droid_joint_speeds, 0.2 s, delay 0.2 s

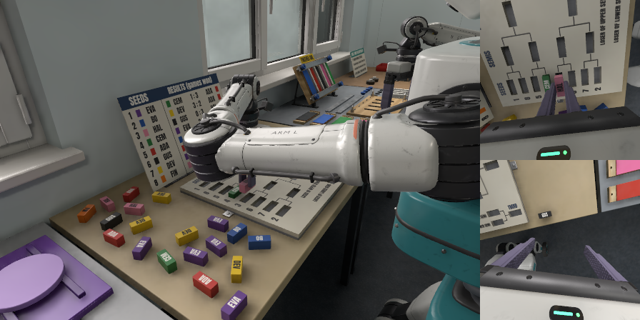R joints 102 88 -85 118 -82 104 -139, 340 -419 175, 0 0 -100, -19 -98 0, 128. L joints 79 22 -77 81 78 -97 -23, 519 99 69, 1 0 -100, -98 -18 -1, 20. Torso joints 310. Base. Camera -16 611 488, 67 -61 -43, -69 -73 -4

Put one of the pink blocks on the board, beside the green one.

[0.01, -0.01, 0.01, -0.01, 0.01, 0.02, 0.00, 0.00, -0.02, 0.01, -0.13, -0.05, 0.03, 0.14, -0.01, 1.00, -0.007, 0.000, 0.000, 0.00]
